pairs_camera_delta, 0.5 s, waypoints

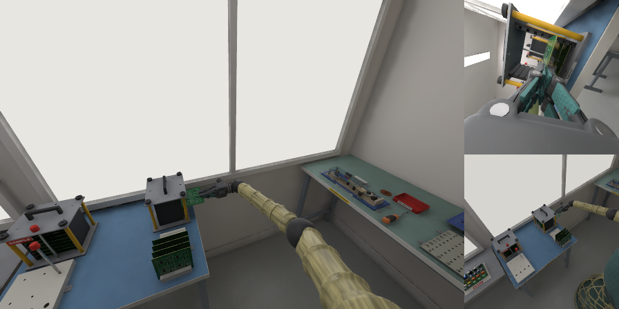R -177 231 1001, -94 15 -31, -2 88 48, 1. Base. Camera 1620, 0 -88 -48

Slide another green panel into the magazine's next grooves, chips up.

position x=-50 y=+9 z=-17 rotation rx=+0.0 ry=+0.0 rz=+0.1 grip=-1
